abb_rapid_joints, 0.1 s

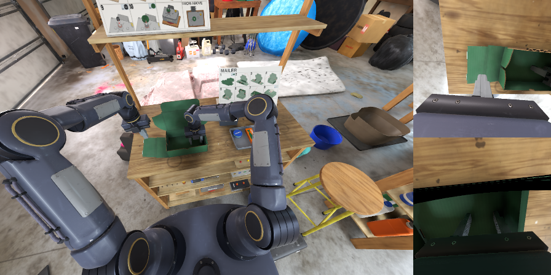R joints 2 62 32 78 -54 64 51, 542 -52 895, 1 0 -100, -2 -100 0, 50. L joints 0 38 4 79 -19 65 11, 545 203 1009, 0 -9 -100, -1 -100 9, 0. Torso joints 554. Base. Head -12 52. Camera 44 -16 1561, 61 -12 -78, -20 -98 0
T_ROB_R: MoveAbsJ [1.9,61.7,31.7,78.5,-54.1,64.2,50.5], vmax, fine, tool0;
T_ROB_R: g_MoveTo 50.4;
T_ROB_L: MoveAbsJ [-0.1,37.9,4.0,79.0,-19.2,65.4,11.2], vmax, fine, tool0;
T_ROB_L: g_MoveTo 0.0;
Set_torso [554.0];
Set_base [0.0,0.0,0.0];
Set_head [-11.6,51.7];

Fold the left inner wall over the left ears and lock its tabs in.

T_ROB_R: MoveAbsJ [2.4,63.0,31.1,78.7,-54.8,62.5,50.6], vmax, fine, tool0;
T_ROB_R: g_MoveTo 50.2;
T_ROB_L: MoveAbsJ [10.3,38.6,7.3,77.6,-12.1,64.3,0.2], vmax, fine, tool0;
T_ROB_L: g_MoveTo 0.2;
Set_torso [552.8];
